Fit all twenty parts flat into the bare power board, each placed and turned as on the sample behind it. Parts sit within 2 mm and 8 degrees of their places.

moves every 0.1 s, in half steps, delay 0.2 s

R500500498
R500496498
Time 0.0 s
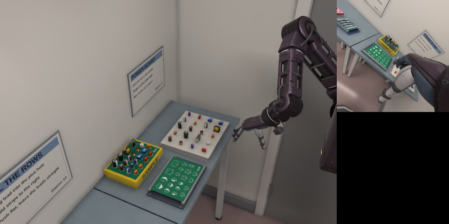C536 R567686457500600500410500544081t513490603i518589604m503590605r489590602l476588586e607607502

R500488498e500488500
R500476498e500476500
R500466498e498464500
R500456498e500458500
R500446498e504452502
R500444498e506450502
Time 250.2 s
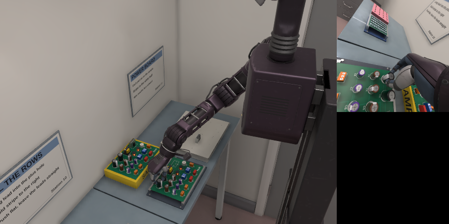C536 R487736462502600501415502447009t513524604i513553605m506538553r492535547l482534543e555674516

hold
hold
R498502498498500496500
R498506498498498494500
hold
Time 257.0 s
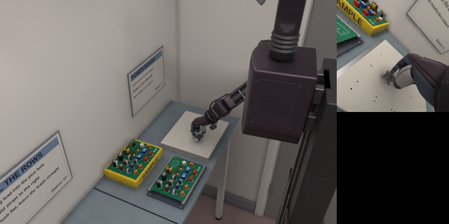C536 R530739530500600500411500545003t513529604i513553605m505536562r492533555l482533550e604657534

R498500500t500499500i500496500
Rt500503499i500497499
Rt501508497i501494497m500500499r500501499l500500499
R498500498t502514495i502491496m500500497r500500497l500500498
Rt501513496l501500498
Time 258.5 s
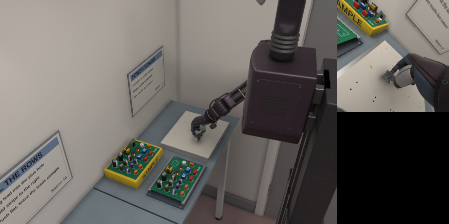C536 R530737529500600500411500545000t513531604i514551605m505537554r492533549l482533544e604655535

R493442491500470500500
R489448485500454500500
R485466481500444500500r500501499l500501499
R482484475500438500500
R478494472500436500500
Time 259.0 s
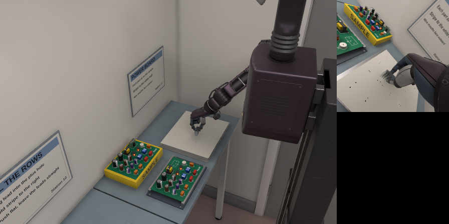C536 R528726528500600500403500524001t513531604i514551605m505538553r491534548l482534544e604646541

R478500470500436500500
R478500470500436500500
R478498470500438500500
R478498472500440500500
R480500473500442500500
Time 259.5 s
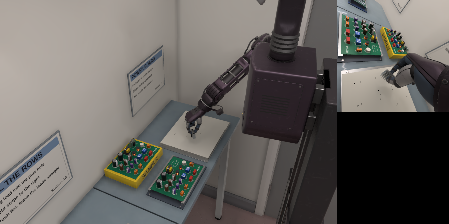C536 R523725521500600500405500470001t513531604i514551605m505538553r492535547l482535543e594639546

R482500475500444498500
R482498471500442498500
R480496469500438500500
R478496466498436502500
R478498466498436500500
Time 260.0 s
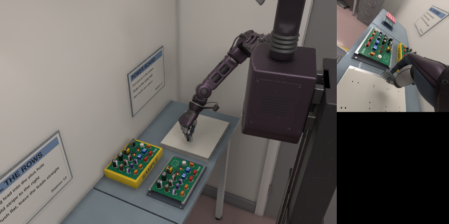C536 R518725514500600501435501424001t513531604i514551605m505538553r492535547l482535543e578638548

R478500468500436500500r500501499
R478500470500436500500
R478500470500436500500e437516482
R478498470500436500500
R478498470502436500500
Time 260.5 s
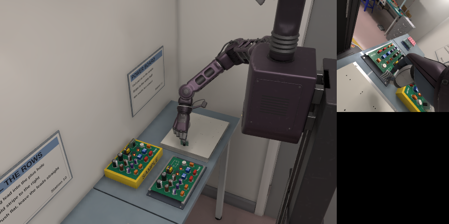C536 R513725507500600500480500402001t513531604i514551605m505538553r492536547l482535543e569643545

R480500469502436500500
R480500469502438500500
R478498470500438500500
R478498470500436500500e429504461
R480500471500436500500e423490461
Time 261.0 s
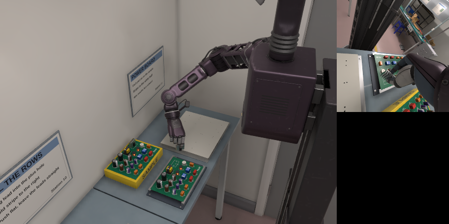C536 R508725500500600500534500406001t513531604i514551605m505538553r492536547l482535543e552647538

R480502471502438500500e419478456
R482506473502438500500e419474450
R485514479500442500500e429480447
R491524485500452500500e445494450
R495530490500468500500e463504457
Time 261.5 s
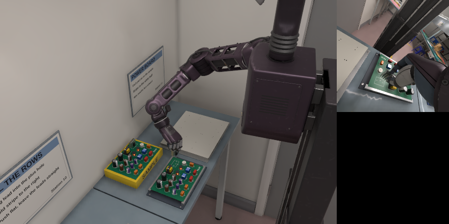C536 R503726494500600500578500438001t513531604i514551605m505538553r492536547l482535543e533644528

R498534494502484500500e478512466
R500530498
R502522498
R502514498
R502508498
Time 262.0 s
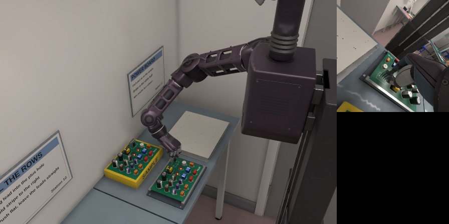C536 R501734492500600500589500455001t513531604i514551605m505538553r492536547l482535543e524645517

R500504498
hold
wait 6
R504498498
hold
hold
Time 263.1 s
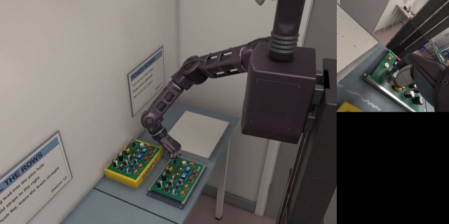C536 R501735492500600500589500454001t513531604i514551605m505538553r492536547l482535543e524647516

Rt502510497r500501500
hold
hold
R498502500497496492500
R498504502493494485500
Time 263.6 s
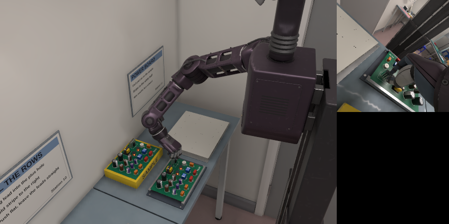C536 R502735492500600500589500454001t513531604i514551605m505538553r492536547l482535543e525647517

R500506498495494488500e484512465
R502506496
R498504500
R496502502
R498502498
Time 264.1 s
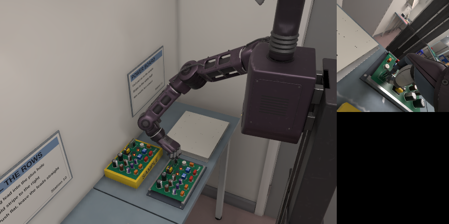C536 R502737493507600497590492458001t513531604i514551605m505538553r492536547l482535543e522649511

R500502494
R504502494
hold
R504502500
hold
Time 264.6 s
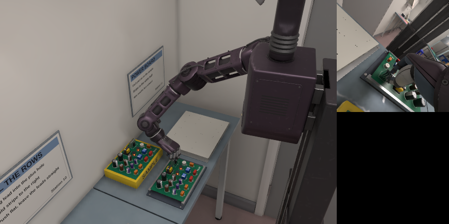C536 R501737492507600497590492458001t514531604i514551605m505538553r492536547l482535543e522650510

R500502500
R498502500
R500502498
R502502498
hold
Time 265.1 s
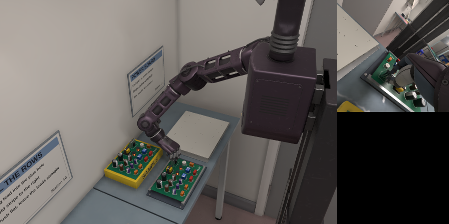C536 R501737493507600497590492458001t513531604i513551605m505538553r492536547l482535543e522650510

hold
hold
R502504500
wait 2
Rt500511496i501490497
hold
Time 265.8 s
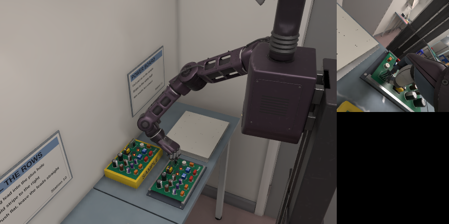C536 R501737492507600497590492458001t513531604i513551605m505538553r492536547l482535543e522650510

hold
R504500502490496505500
R504496504481490509500
R504494502483492507500
R502494498
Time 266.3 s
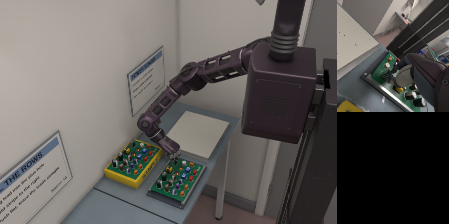C536 R501737492506600495591492459000t513531604i513551605m505538553r492536547l482535543e523650511

hold
hold
hold
hold
hold
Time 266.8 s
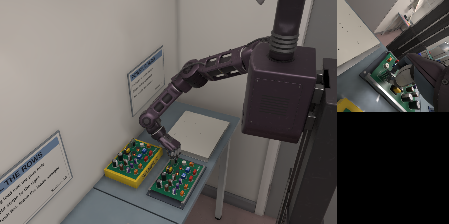C536 R502736493504599488592492462000t513531604i513551605m505538553r492536547l482535543e524650513

R500498498506502498500
R500498496510502497500
R500500496
R502504496
R500504498
R498502500
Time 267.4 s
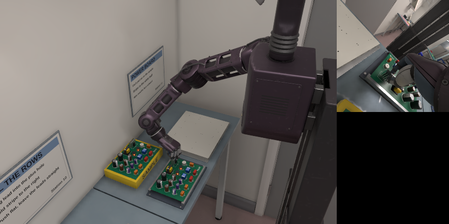C536 R502736493505600492592492461000t513531604i513551605m505538553r492536547l482535543e523649512

R498502498
R500504496
R502504494e496496500
R504504496
hold
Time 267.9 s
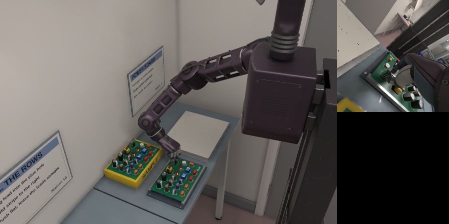C536 R501737493505600492592492461000t513532604i513551605m505538553r492536547l482535543e523650511

R502504500
R498504500
hold
hold
hold
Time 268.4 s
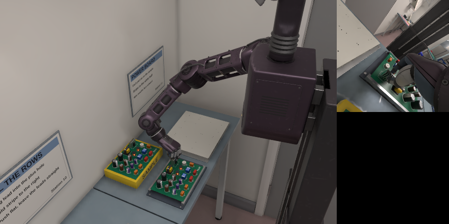C536 R502737493505600492592492461000t512531604i513551605m505538553r492536547l482535543e522649512

R502506498
hold
hold
hold
R502500496502500502500
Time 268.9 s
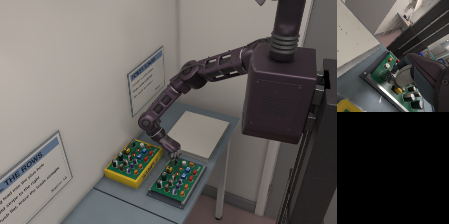C536 R502737492505600492592492461000t512531604i513551605m505538553r492536547l482535543e522649512

R502496496504500504500
R500494498
R500494502
R500496502
hold
hold
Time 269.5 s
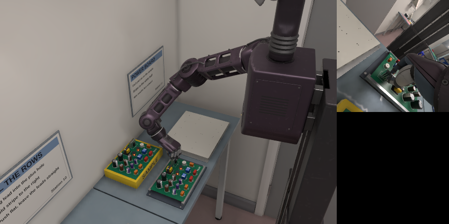C536 R502736493503600493592494461000t512531604i513551605m505538553r492536547l482535543e523648514

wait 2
R502502496500502496500
R502504496500502494500
R498504500500502496500
R496500502
R496500498
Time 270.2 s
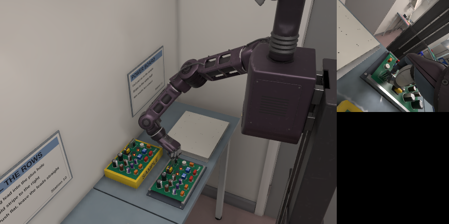C536 R502736493505600493591492460000t512531604i513551605m505538553r492536547l482535543e523649512

R500500494
R504502494
R506502496
R504502500
R502502502
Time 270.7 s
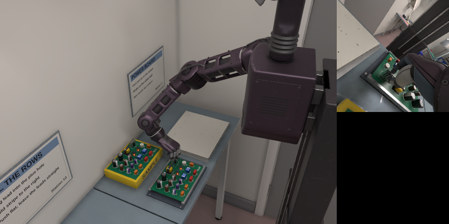C536 R501737493506600493591492460000t512531604i513551605m505538553r492536547l482535543e522650511

R498502500
hold
hold
R502500496
hold
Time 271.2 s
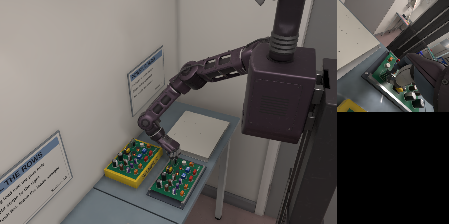C536 R501737493506600493591492460000t512531604i513551605m505538553r492536547l482535543e522650511

hold
hold
R502502498
R502506496500502502500
hold
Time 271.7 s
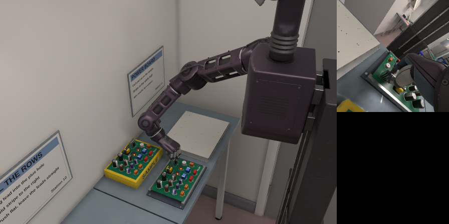C536 R501737493506600493591492460000t512531604i513551605m505538553r492536547l482535543e522650511

hold
hold
Rt501505498i501494498
Rt501500500i500499500
Rt500498500i500502500
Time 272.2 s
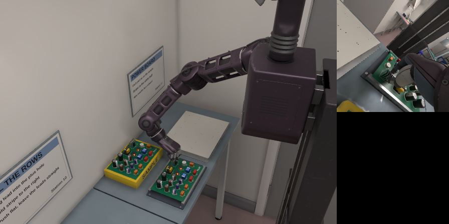C536 R502738493505600493591493459000t512531604i513551605m505538553r492536547l482535543e523650511

Rt500497500i500504500
hold
hold
Rt500497500m500499502r500500501l500500501
Rt500497500m500500505r500497503l501498502
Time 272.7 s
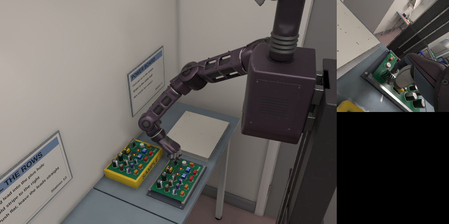C536 R502738493505600493591493459006t512528604i513555605m505538553r492536547l482535543e523651511

R502496498t500497500m500500505r500499504l500498504
R502492498m500500504r500498506l500499503
R502488498502500500500l500500502
R502482498m500500502r500499504l500501503
R502482498m500500502
Rl500500501
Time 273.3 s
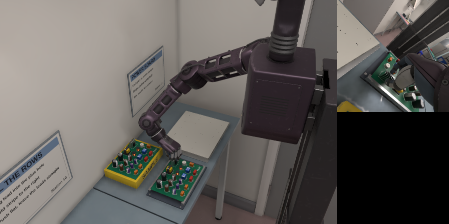C536 R502737493505600494591493459009t512524604i513555605m505537558r492534553l482533547e523649513

Rm500500502r500500501l500500501
Rm500500502
hold
R500496498500502500500t500492500i499507500m500500502l501499501
R500486494500512500500t500480500i499519500m500500501
R499476490502526502500t500480500i499519500
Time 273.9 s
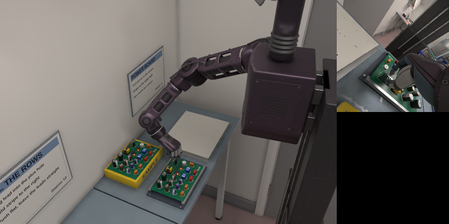C536 R502735493505600494591493459011t512523604i513557605m505537562r492534556l482533550e523648514

R497474486504540502500i500513500e512474535
R495474480504548502500e514474535
R494466474504552502500
R492456469504552500500
R490450467504552500500
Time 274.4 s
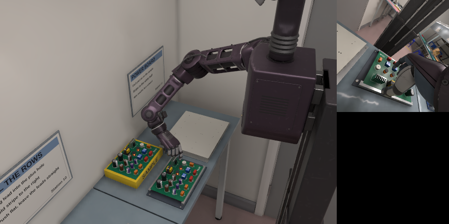C536 R501729490502600495575495434040t512504604i512575605m505537562r492534556l483533550e525643520

R490450467504554500500e521462538
R492454471504554500500e522460536
R496460476502552500500e516462529
R495470480502544500500e516470523
R497480486502534500500
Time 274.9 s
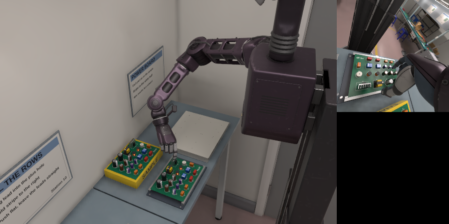C536 R498717482500600499534499406040t512503604i512575605m505537562r492534556l483533550e531632531

R499490492502520500500
hold
hold
hold
hold
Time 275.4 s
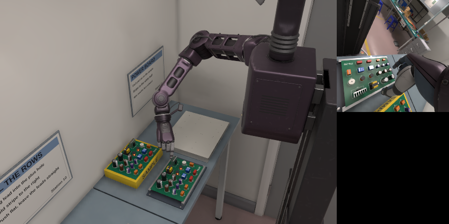C536 R498714481500600500518500402040t512503604i512575605m505537562r492534556l483533550e532630533

hold
hold
hold
hold
hold
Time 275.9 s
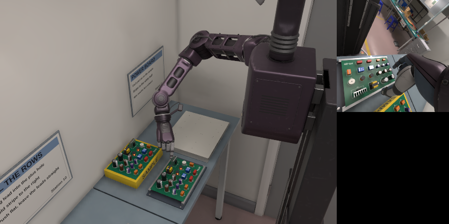C536 R498714481500600500518500402040t512503604i512575605m505537562r492534556l483533550e533630533

hold
hold
hold
hold
hold
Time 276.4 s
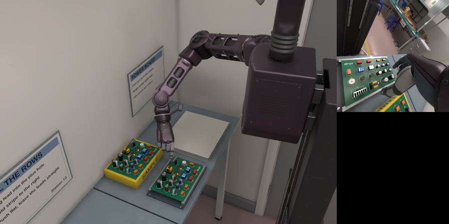C536 R498714481500600500518500402040t512503604i512575605m505537562r492534556l483533550e533630533

done
